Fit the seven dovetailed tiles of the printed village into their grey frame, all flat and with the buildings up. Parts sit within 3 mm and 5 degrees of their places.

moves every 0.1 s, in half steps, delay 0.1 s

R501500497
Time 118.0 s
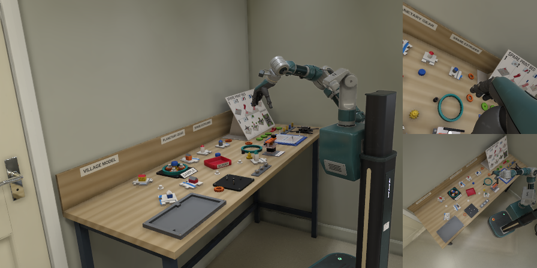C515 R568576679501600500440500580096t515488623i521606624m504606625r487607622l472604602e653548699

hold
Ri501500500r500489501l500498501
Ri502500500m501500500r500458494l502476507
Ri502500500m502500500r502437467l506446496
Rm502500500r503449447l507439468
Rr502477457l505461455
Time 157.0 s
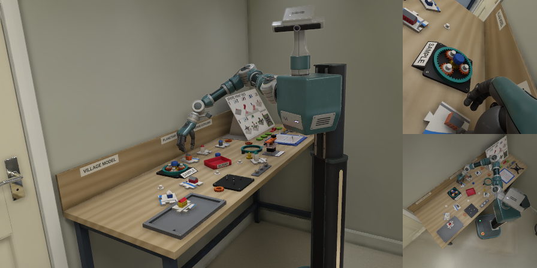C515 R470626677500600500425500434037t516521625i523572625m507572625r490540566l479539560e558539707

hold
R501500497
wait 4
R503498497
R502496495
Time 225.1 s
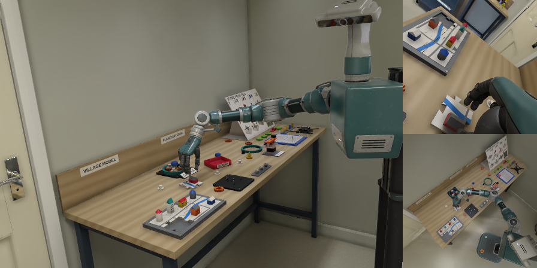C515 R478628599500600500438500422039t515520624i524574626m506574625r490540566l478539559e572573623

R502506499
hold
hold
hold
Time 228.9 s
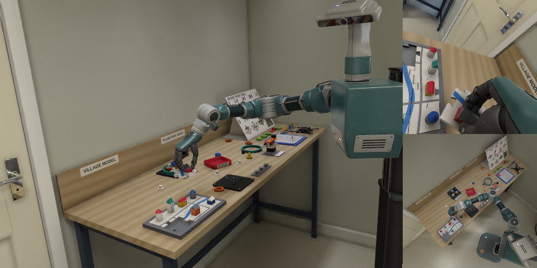C515 R476611557499600500403499475018t515530624i523563625m506563625r490542556l478541551e563569617

R493498360499564503500
R493500360501564502500e412514378
R494502362501564502500e414508358
R495516366501562502500e429504352
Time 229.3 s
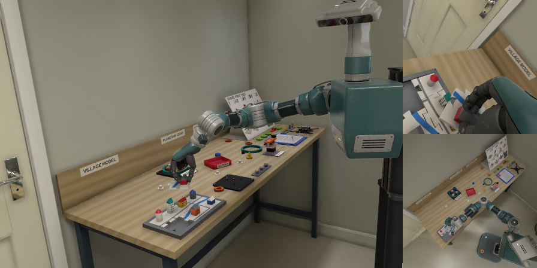C515 R474611528498600501402498521018t515530624i523563625m506563625r490542556l478541551e545572593

R497534376500558500500e448508351
R498552399501546502500e471518369
R498568427501534502500
R501572459500520500500
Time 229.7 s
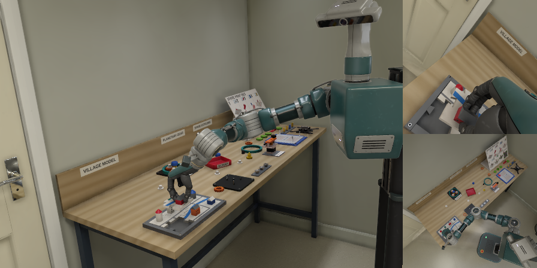C515 R473622507498600502415498553018t515530624i523563625m506563625r490542556l478541551e538576565

R501562482500508500500
R502542495
R502522499
R502510499
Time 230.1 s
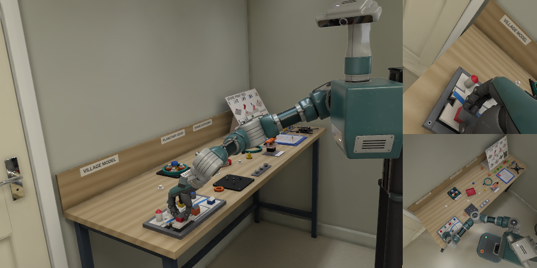C515 R473631504498600502417498556018t515530624i523563625m506563625r490542556l478541551e539580561

R502504499
hold
hold
R500500500498500501500
R501502502497498503500
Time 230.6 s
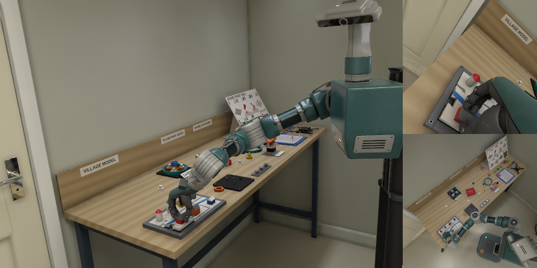C515 R473632504498600501417498556018t515530624i523563625m506563625r490542556l478541551e539581561

R501504502
R503506501
R502506499
R502506499
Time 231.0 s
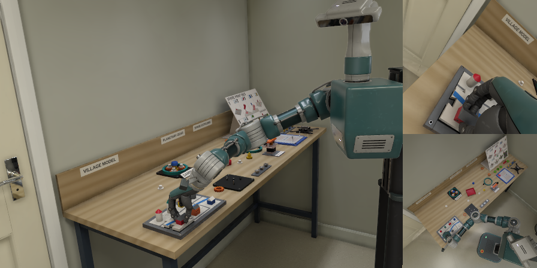C515 R473633505497600500417497555018t515530624i523563625m506563625r490542556l478541551e540582562

hold
R502502499
hold
hold
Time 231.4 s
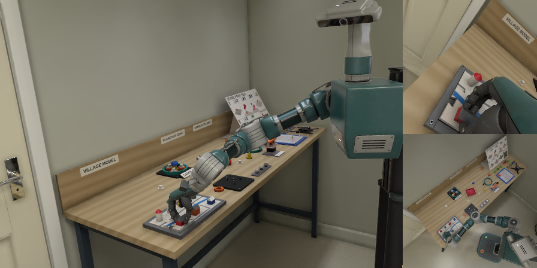C515 R473634505497600500417497555018t515530624i523563625m506563625r490542556l478541551e540582562

hold
R502502499
R502504499
R502506499
R502506499
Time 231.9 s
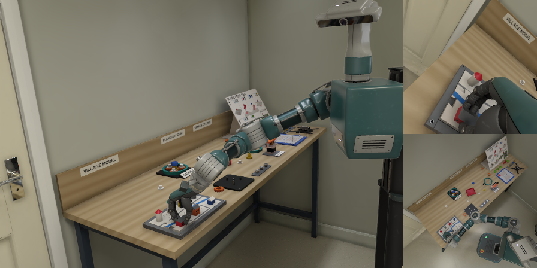C515 R473635505497600500417497555018t515530624i523563625m506563625r490542556l478541551e540583562

R502506499
R502504499t501513496i499492497m500493497
Rt500505499i500497499m500498499
Rt500499500i500501500m500501500
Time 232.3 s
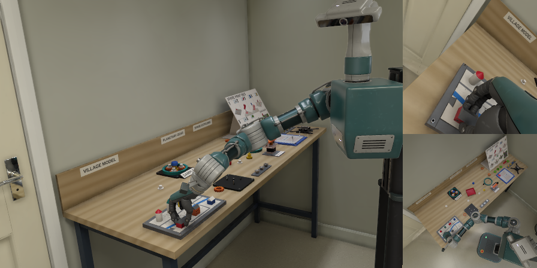C515 R473636505497600500417497555018t515530624i523563625m506563625r490542556l478541551e540583562

Rt500499500i500502500m500501500
Rt500498500i500502500m500502500
Rt500498500i500502500m500502500
Rt500496500i500504500m500504500
Rt500497500i500504500r500499501l500499501
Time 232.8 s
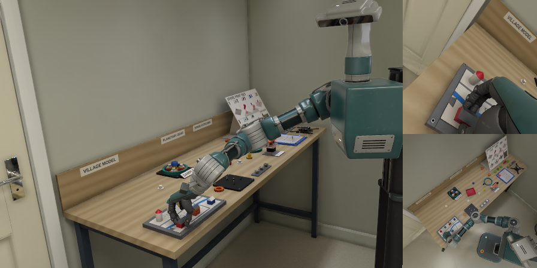C515 R473636505497600500417497555024t515527624i524566625m506566625r490542556l478541551e540583562

Rm500503500r500497503l501498503
Rr500499506l501498505
Rr500499505
R502492499t500499500r500499503
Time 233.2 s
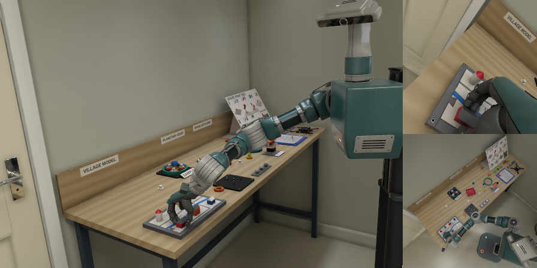C515 R473636505497600500417497555030t515525624i524570625m506570625r490540559l479539554e540583562

R502484499t500497500i500503500m500503500r500500502l500500502
R499460507t500491500i500508500m500508500r500500502e491476510
R495438519t500486500i500513500m500513500r500500502l500500502
R486418545t500483500i500516500m500516500r500500502
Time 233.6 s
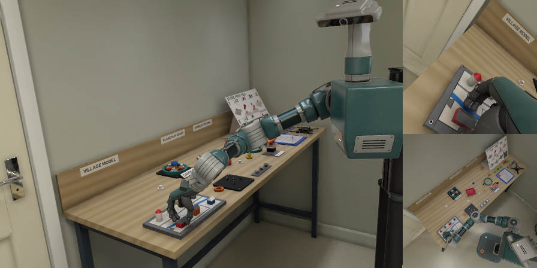C515 R472630506497600500417497555041t515519624i524575625m506575625r490540564l478539557e539579564

R478410569t500482500i500517500m500517500r500500502l500500502
R468408597t500482500i500517500m500518500
R462418615499500498500t500482499i500513500m500518500e506452578
R460440620i500508500e511460575
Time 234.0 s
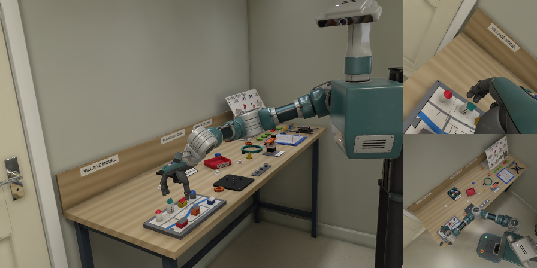C515 R467612522497600500417497555086t515496624i524597626m506597626r490540566l478539559e539570579

R462462615i500506499e516474565
R469484595i500504499e515488548
R476492573e514492535
R487498542
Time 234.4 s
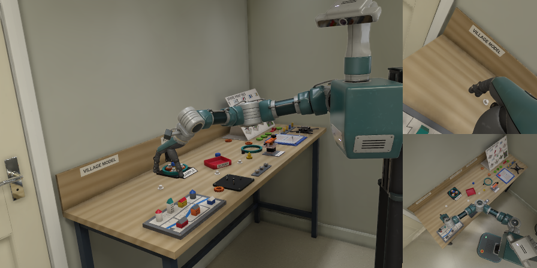C515 R459605545498600500417498555096t515488623i524605624m506606626r490540566l478539559e542566590

R495500519
hold
R502500499
R501498497
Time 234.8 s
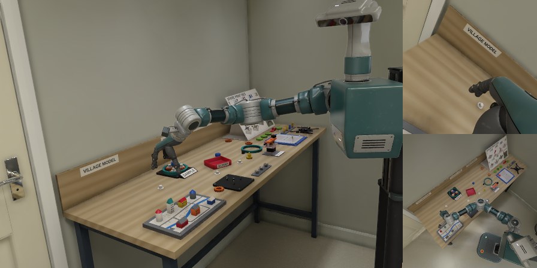C515 R458605550498600500417498555096t515488623i524605625m506606626r490540566l478539559e543566591

hold
hold
hold
hold
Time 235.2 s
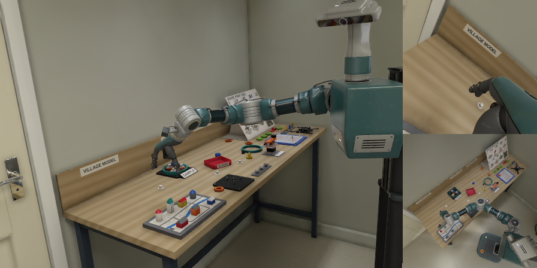C515 R457605550498600500417498555096t515488623i524605625m506606626r490540566l478539559e543566591

hold
hold
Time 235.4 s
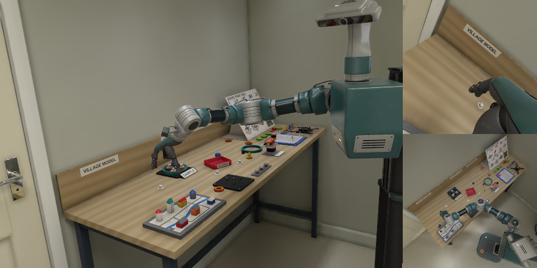C515 R457605550497600500417498555096t515488623i524605625m506606626r490540566l478539559e543566591

hold
hold
hold
hold
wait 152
done
